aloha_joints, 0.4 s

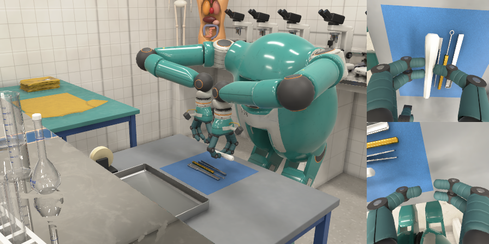R joints 97 58 -85 141 -104 80 24, 299 -118 51, 0 0 -100, -15 -99 0, 19, tips 0 -19 129, 12 17 130, -12 17 130. L joints 102 42 -84 123 -99 81 103, 347 30 51, 0 0 -100, 100 0 0, 10, tips 0 16 129, 12 -11 130, -12 -11 130. Torso joints 417. Base. Camera 1178 817 556, -61 -73 -31, -77 64 -1
[1.789, 0.738, -1.472, 2.140, -1.730, 1.405, 1.798, 0.08, 0.000, 0.016, 0.129, 0.012, -0.011, 0.130, -0.012, -0.011, 0.130, 1.697, 1.018, -1.482, 2.458, -1.816, 1.396, 0.420, 0.15, 0.000, -0.019, 0.129, 0.012, 0.017, 0.130, -0.012, 0.017, 0.130, 0.417, 0.000, 0.000, 0.000]

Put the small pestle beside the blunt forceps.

[1.753, 0.645, -1.511, 2.062, -1.798, 1.380, 1.817, 0.00, 0.000, 0.014, 0.128, 0.012, -0.009, 0.130, -0.012, -0.009, 0.129, 1.702, 1.071, -1.496, 2.462, -1.755, 1.383, 0.213, 0.15, 0.000, -0.019, 0.129, 0.012, 0.017, 0.130, -0.012, 0.017, 0.130, 0.417, 0.000, 0.000, 0.000]
